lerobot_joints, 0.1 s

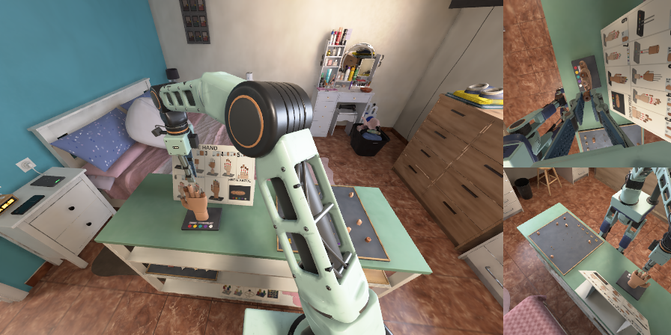R joints -32 36 19 69 -11 76 -44, 454 400 1111, 0 0 -100, 100 8 0, 16. Torso joints 397. Base. Camera 4 142 1543, 76 6 -65, 8 -100 0
{"j1.pos": -32.3, "j2.pos": 36.4, "j3.pos": 18.5, "j4.pos": 69.2, "j5.pos": -10.9, "j6.pos": 76.2, "j7.pos": -44.4, "grip.pos": 12, "t1.pos": 397.2, "forward.pos": 0.0, "left.pos": 0.0, "turn_left.pos": 0.0}

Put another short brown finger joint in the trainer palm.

{"j1.pos": -32.1, "j2.pos": 36.7, "j3.pos": 18.4, "j4.pos": 71.6, "j5.pos": -11.1, "j6.pos": 73.5, "j7.pos": -44.2, "grip.pos": 8, "t1.pos": 397.2, "forward.pos": 0.0, "left.pos": -0.1, "turn_left.pos": 0.0}
